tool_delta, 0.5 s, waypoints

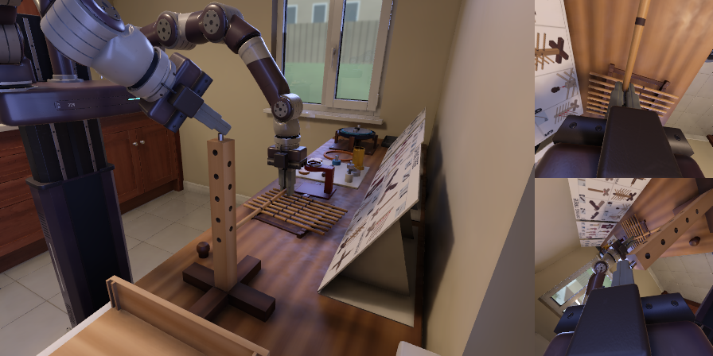R -78 100 492, 55 59 59, -58 78 -24, 0. L 61 325 736, 5 100 -2, -86 5 50, 9. Base. Camera 469, 1 37 93, 100 -2 0

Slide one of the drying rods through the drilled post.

R500504505499500501501 L545499500500500500491 B500500500
